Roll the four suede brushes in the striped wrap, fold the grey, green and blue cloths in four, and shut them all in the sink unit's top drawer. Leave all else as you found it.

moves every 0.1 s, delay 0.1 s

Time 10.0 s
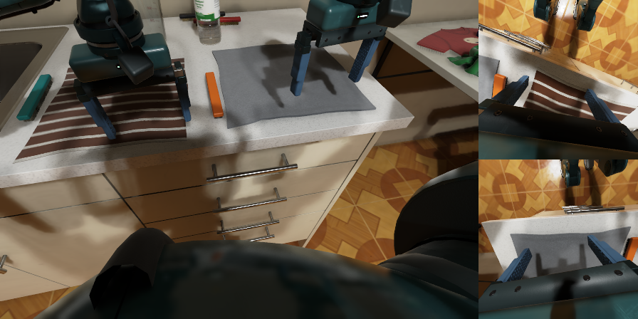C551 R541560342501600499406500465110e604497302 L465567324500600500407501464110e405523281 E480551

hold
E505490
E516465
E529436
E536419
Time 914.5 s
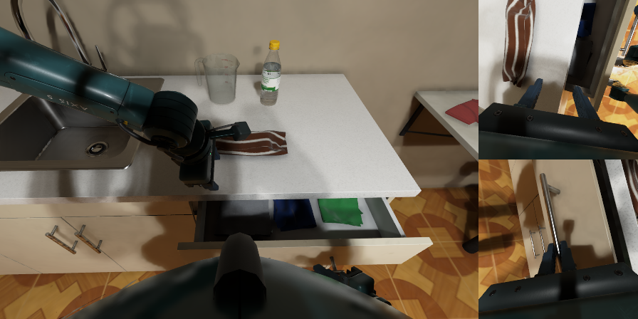C548 R550654294454558567499425566012e597590192 L489601332517593534500534406059e415513304 E500548

R498501479494500501500e500489489
R498501480495500502500e501489491
R498501482495500502500
R498501484495500502500
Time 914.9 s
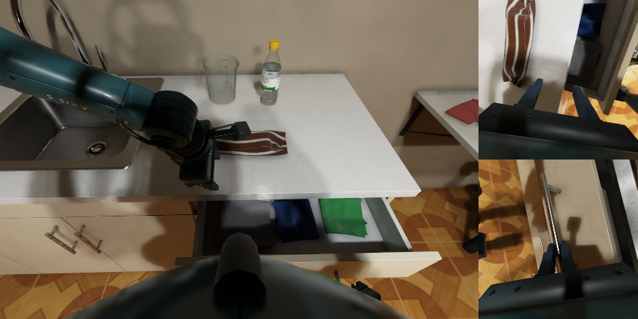C548 R550654286454563563499429570012e596585187 L489601332517593534500534406059e415513304 E500548

R498501485496500502500
R498501487496500502500
R498502490
R497502494498500502500
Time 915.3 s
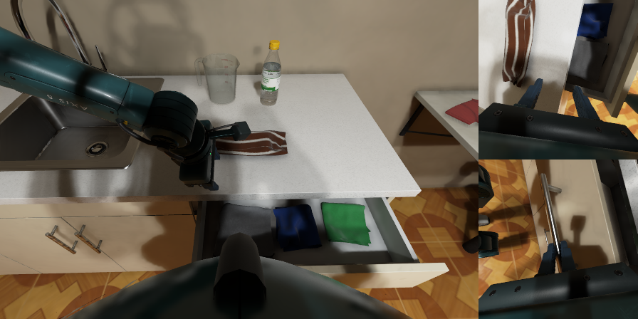C548 R551654280454566560499432573012e596582184 L489601332517593534500534406059e415513304 E500548

hold
hold
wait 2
R497502498499500502510
R497502498499500502507
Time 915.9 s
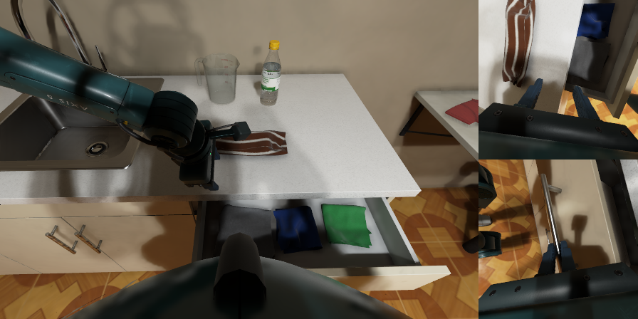C548 R551654280454566560499432574012e596582184 L489601332517593534500534406059e415513304 E500548

hold
R500500501
R501500501499500500510
hold
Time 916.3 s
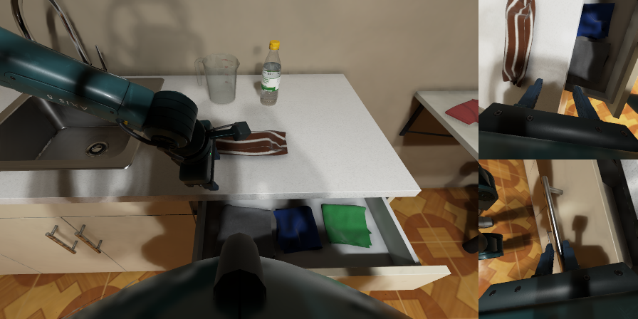C548 R550654279453566559500433575019e597582184 L489601332517593534500534406059e415513304 E500548

hold
hold
R500500500501500500503
hold
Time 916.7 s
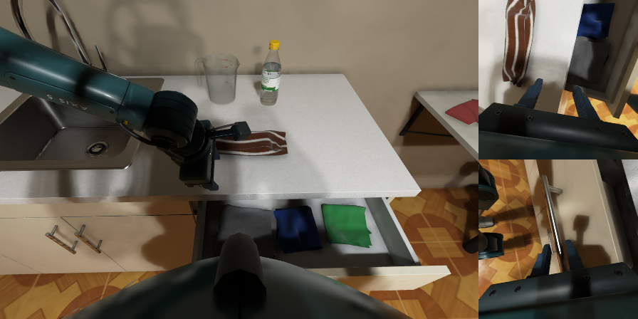C548 R550654279453566559500433575032e597582185 L489600332517593534500534406059e415513304 E500548

R500499499
R503496495
R506492491
R509488489
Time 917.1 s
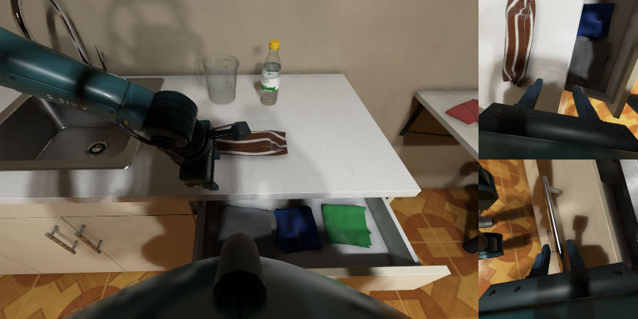C548 R551653278453566559500433574032e599578184 L489601332517593534500534406059e415513304 E500548

R512485491499500501500
R517482496498500501500e507482495 L499500501
R522478502496499502504e483494485 L499500502499500500503
R530473504492497504500e484500489 L497500504
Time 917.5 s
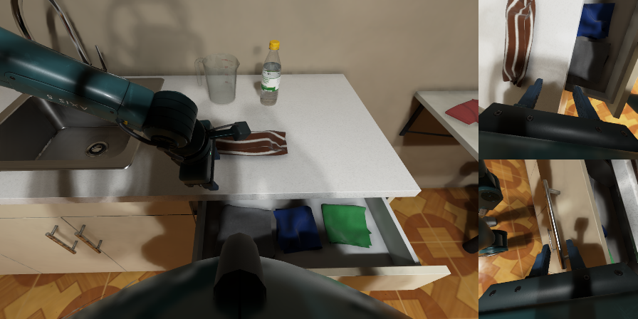C548 R558646275452567557500435576032e600572180 L489601333517593533500534406060e415513304 E500548

R535470505489496505506e504499502 L496501506499500501500
R534470506488497505500e510503508 L496501508498500501500
R529472507487498504504e508511512 L496501509498500501504
R520475511488498501500e511516518 L495501509498499501500
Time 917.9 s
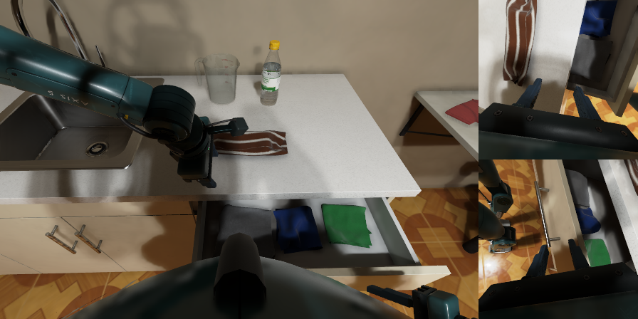C548 R573631278444572541500451587044e602573182 L487601336516594531500531405066e414514304 E500548

R511480517490499499505e514520525 L495502510498499501503
R506483528490500498500e518528537 L495503512497500501500
R503485537489501498506e530523552 L494502514497500501500
R500485545490501498500 L494502516497500501500
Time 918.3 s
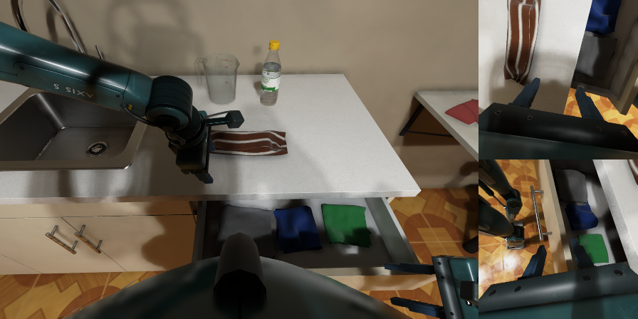C548 R577623289446579528499466594055e611583199 L484602341514595527500527404069e414515305 E500548

R498486549491501497506 L494502516497500501505
R496487548491501497500 L494503516497500502500
R495488546492502498505e524490565 L495503516497499502503
R494489543494502498500e513493559 L495502516497499501500
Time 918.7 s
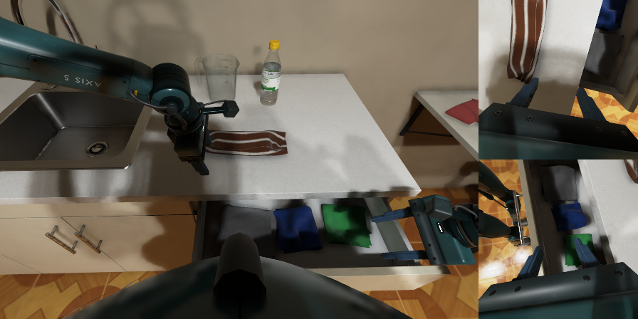C548 R575618308450584519499478597065e626580230 L482603347512597523500523403077e415518306 E500548

R491490539495502497506e502500554 L495502516497500501504
R486490538496501495500e490512554 L494503517497500501500
R482490539496501494506e481516556 L494503518496500502504
R479490539497501493500e477512557 L494503518496500502500
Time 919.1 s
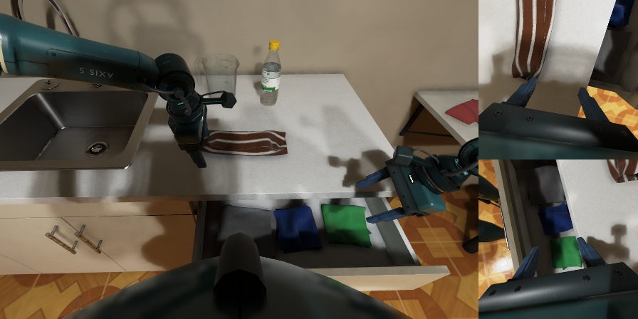C548 R570613327457589512500487599078e623583255 L479604356510598517500517401085e417521308 E500548

R477491538497501493506 L494502518497500502503
R475492538497501492500 L494503517497499502500
R475492537498501491504 L495503518496499501503
R475493536498501491500 L495503518496500501500
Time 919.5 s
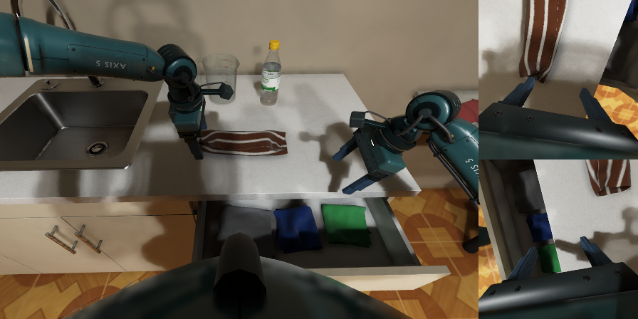C548 R560610342467594508500492600087e610584279 L477605363507599512500512401091e421525310 E500548

R477496534498500492504e473486542 L496503517497500502500
R478498532498500492500e474483537 L497504516497500502500
R480499532498501492504 L497504516497500502505
R480502533498501492500 L497505516497500502500
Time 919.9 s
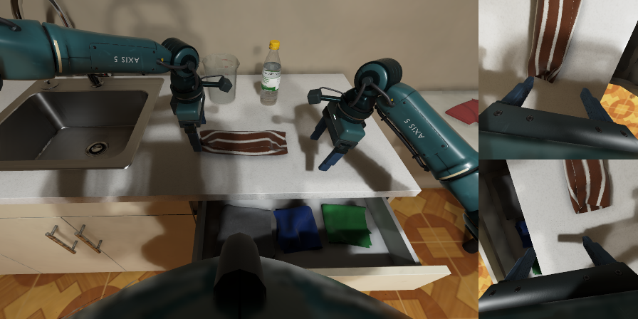C548 R550608357480598504500496600095e597578296 L475607370505600506500506400096e427530313 E500548

R479504534498500492503 L498506517498500501500
R479505532499500492500 L498507516498500501500
R480505530499500493500 L498506515498500502503
R484504524499500494500 L499505513498500502500
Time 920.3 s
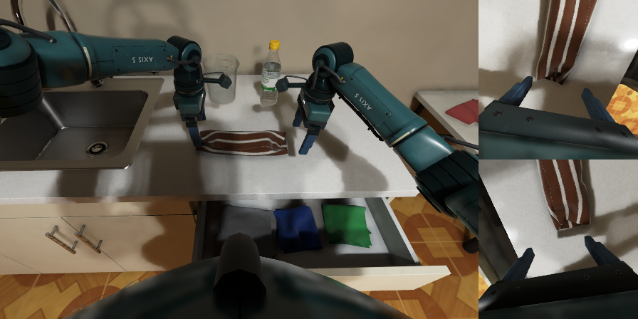C548 R541610371492600501500499600099e579569308 L474610378503600502500502400099e435536315 E500548

R488503519500500496500 L500504509498500501500
R493503511500500498500 L500502505
hold
R500501500501500500500 L500500500
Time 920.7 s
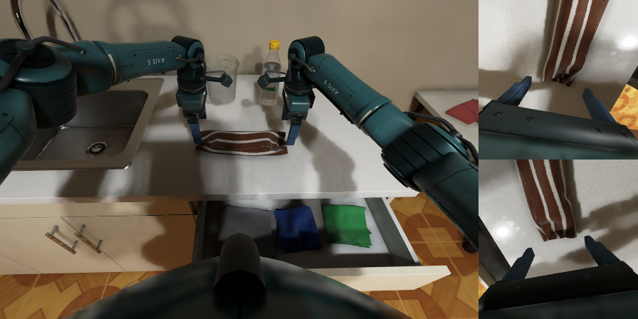C548 R536611378498600499500501600099e571565312 L473611381502600500500500400099e440539316 E500548

hold
hold
R499504500500500500503 L499504500500500500503
R498509501500500500506 L499509499500500500505
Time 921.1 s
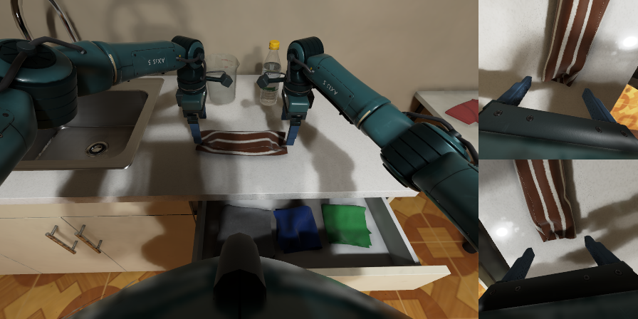C548 R536611378498600500500500600099e571565312 L473611381502600500500500400100e440539316 E500548

R497513501 L499513498
R497514501 L499514499
R498514501 L499514499
R499513501 L500514499
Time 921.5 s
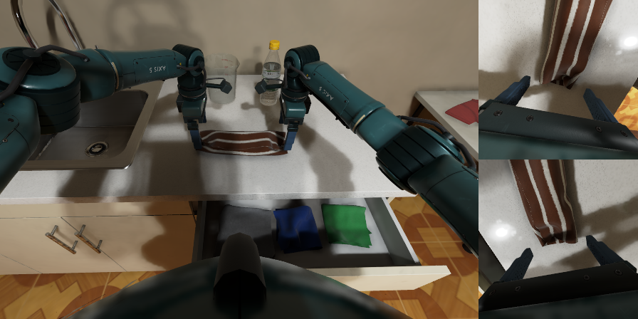C548 R535617378498600500500500600105e569567311 L473617380502600500500500400104e440542316 E500548

R499513500 L500513499
R499512500 L500511500
R500511500 L500510500
R500510500 L500510500
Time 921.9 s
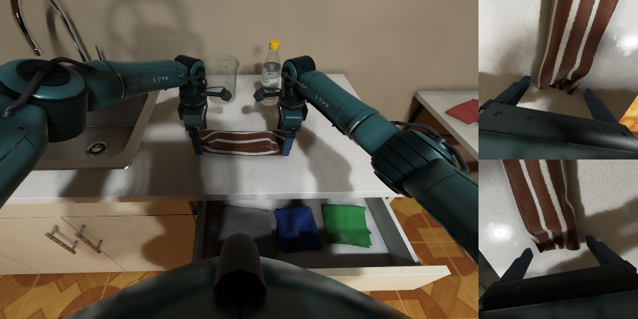C548 R535622378498600500500500600105e568569311 L473622380502600500500500400104e441545316 E500548

R500507500 L500507501
R500504500 L500504501
R500502500 L500502500
R500501500
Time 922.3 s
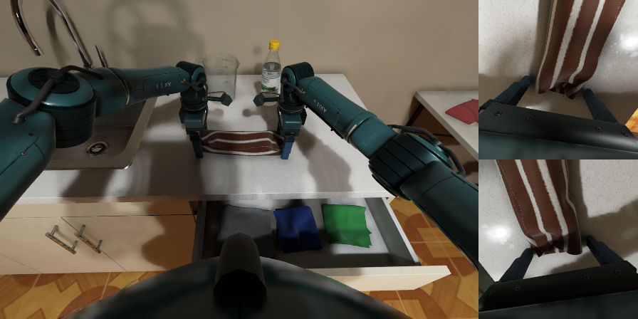C548 R535625378498600500500500600105e568569310 L473625380502600500500500400104e442547316 E500548

hold
R500500500500500500497 L500500500500500500497
R500500500500500500496 L500500500500500500496
hold
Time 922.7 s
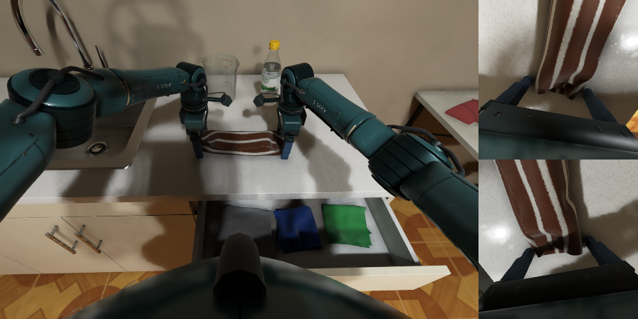C548 R535625378498600500500500600101e568569310 L473625380502600500500500400100e442547316 E500548

R500500500500500500497 L500500500500500500497
hold
R500500500500500500497 L501500500500500500497
hold
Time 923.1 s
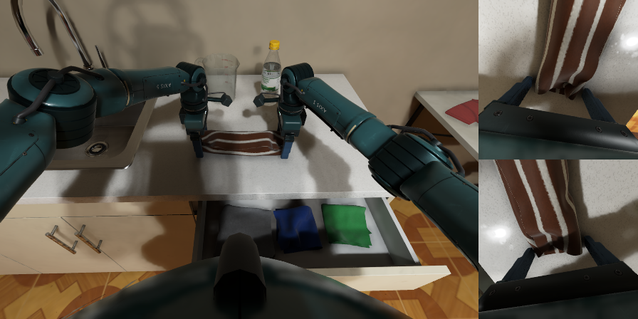C548 R535625378498600500500500600095e568569310 L473625380502600500500500400094e442547316 E500548

R500500500500500500497 L500500500500500500497
hold
R500500500500500500497 L500500500500500500497
hold
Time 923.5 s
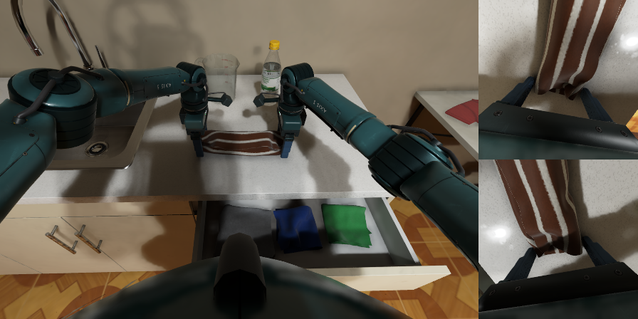C548 R535625378498600500500500600089e568569310 L473625380502600500500500400088e442547316 E500548

R500500500500500500497 L500500500500500500497
hold
R500500500500500500497 L500500500500500500497
hold
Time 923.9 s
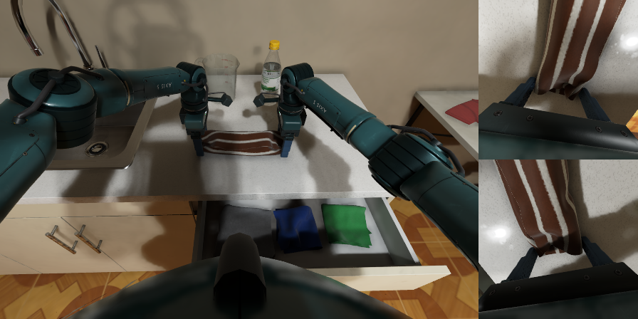C548 R535625378498600500500500600083e568569310 L473625380502600500500500400082e442547316 E500548

R499500500500500500497 L500500500500500500497
hold
R500500500500500500497 L501500500500500500497
hold
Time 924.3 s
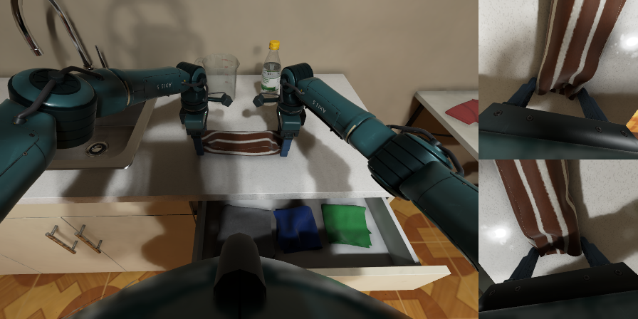C548 R535625378498600500500500600077e568569310 L473625380502600500500500400076e442547316 E500548

R500500500500500500497 L500500500500500500497
hold
R500500500500500500497 L500500500500500500497
hold
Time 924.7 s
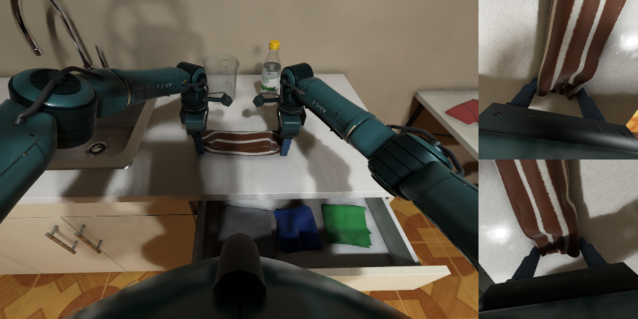C548 R535625378498600500500500600071e568569310 L473625380502600500500500400070e442547316 E500548

hold
R500500500500500500497 L500500500500500500497
R499500500
R499500500500500500497 L501500500500500500497
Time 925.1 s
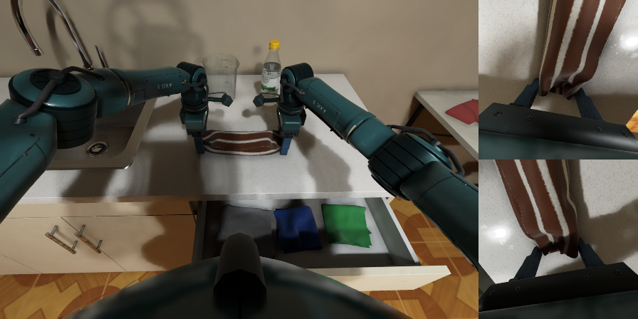C548 R534625378498600500500500600068e568569310 L473625380502600500500500400067e442547316 E500548

R499500500
R498500500500500500497 L502500500500500500497
hold
R499500500500500500497 L501500500500500500497
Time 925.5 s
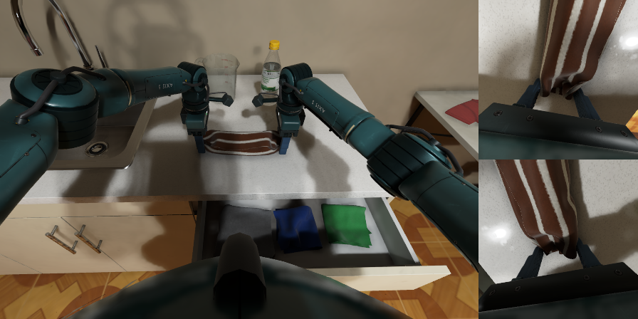C548 R534625378498600500500500600059e567569311 L474625380502600500500500400058e443547316 E500548

R499500500 L501500500
R498500500500500500497 L502500500500500500497
L502500500
R499500500500500500497 L501500500500500500497
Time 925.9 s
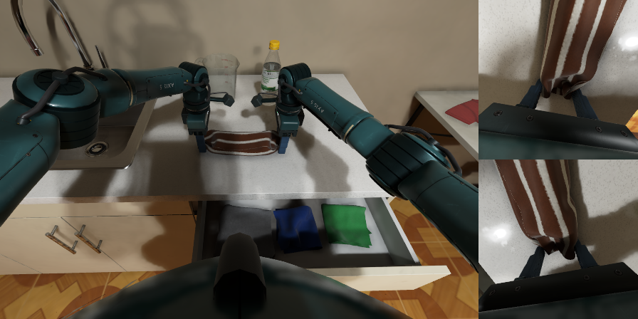C548 R533625378498600500500500600053e567569311 L474625380502600500500500400053e444547316 E500548

hold
R499499500500500500497 L500500500500500500497
hold
R500500500500500500497 L500500500500500500497
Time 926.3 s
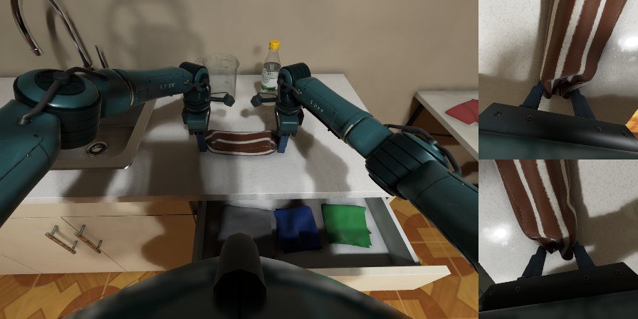C548 R533625378498600500500500600050e567569311 L474625380501600500500500400049e444547316 E500548

hold
R500500500500500500497 L500500500500500500497
hold
R500500500500500500497 L500500500500500500497
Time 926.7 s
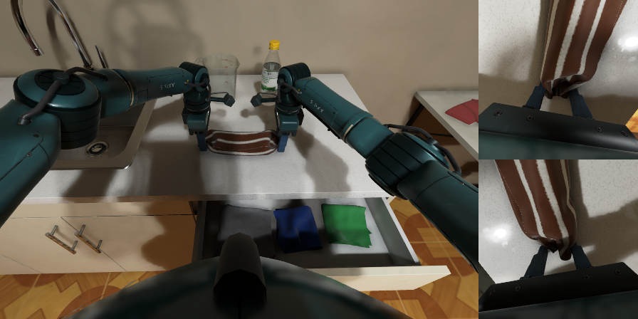C548 R533625378498600500500500600041e566569311 L475625380501600500500500400041e444547316 E500548

hold
R500500500500500500497 L500500500500500500497
hold
R500500500500500500497 L500500500500500500497
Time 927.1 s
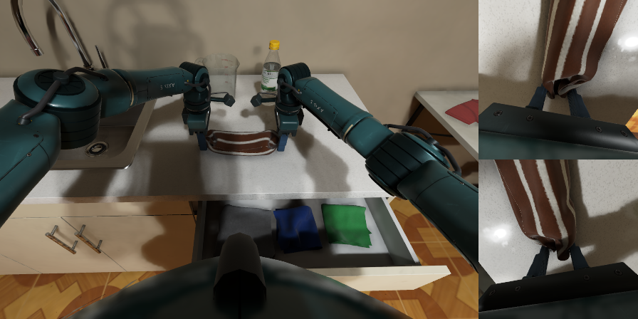C548 R533625378498600500500500600038e567569311 L475625380502600500500500400038e444547316 E500548

hold
R500500500500500500497 L500500500500500500497
hold
hold
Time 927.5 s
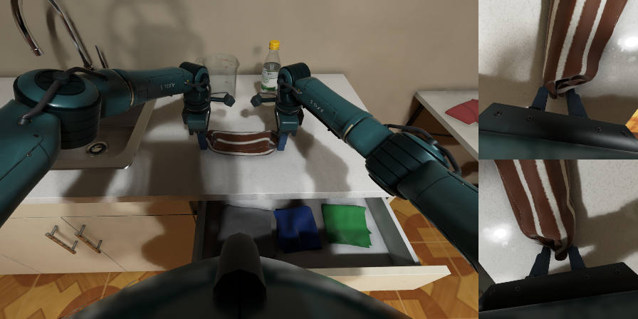C548 R533625378498600500500500600032e567569311 L475625380502600500500500400032e444547316 E500548

hold
hold
hold
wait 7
R498500499500500500497 L501500498500500500497
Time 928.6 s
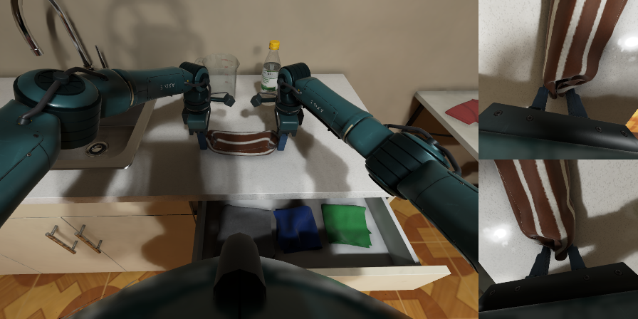C548 R533625378498600500500500600032e567569311 L475625380502600500500500400032e444547316 E500548

R496500497 L503500496
R496501495500500500497 L502500496500500500497
R497501494 L502500495
R498500495500500500497 L502500495500500500497
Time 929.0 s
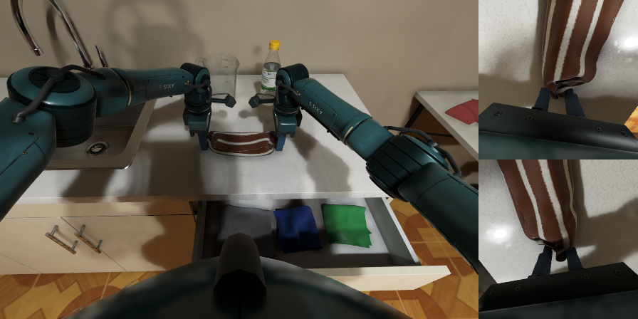C548 R531625376498600500500500600026e568571310 L476625378502600500500500400026e442546316 E500548

R499500496 L501500497
R499500497500500500497 L500500498500499500497
hold
R500500499500500500497 L500500499500500500497
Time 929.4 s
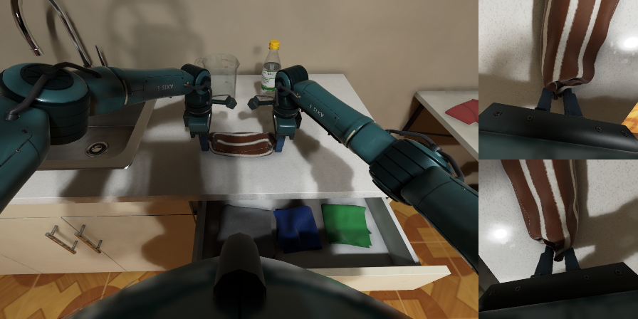C548 R531625375498600500500500600020e569571309 L476625377501600500500500400020e441545316 E500548

hold
R500500500500500500497 L500500500500500500497
hold
R500500500500500500497 L500500500500500500497
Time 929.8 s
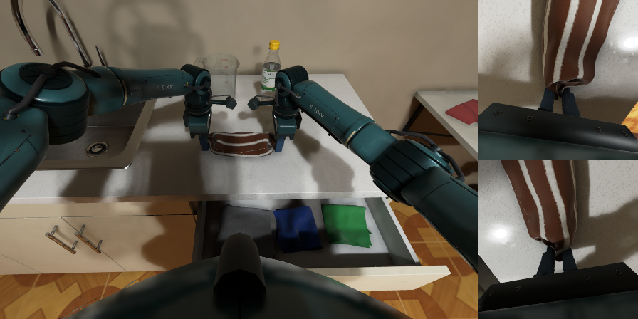C548 R531625375498600500500500600012e569572309 L476625377501600500500500400012e440545316 E500548

hold
R500500500500500500497 L500500500500500500497
hold
L500500500500500500497
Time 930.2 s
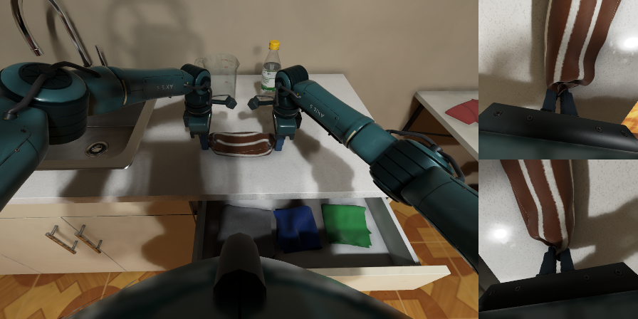C548 R531625375498600500500500600009e569572310 L476625377501600500500500400009e440545316 E500548

hold
hold
hold
R500499500 L500499500
R500497500e497502500 L500497500
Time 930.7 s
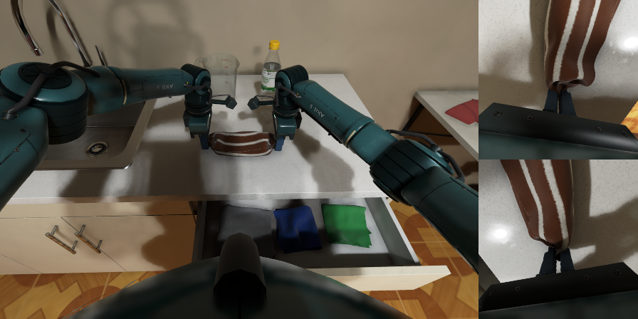C548 R531625375498600500500500600009e569571309 L476625377501600500500500400005e440545316 E500548

R500495500 L500495500
R500495500 L500494500
R500493500 L500494500
R500492500 L501493500
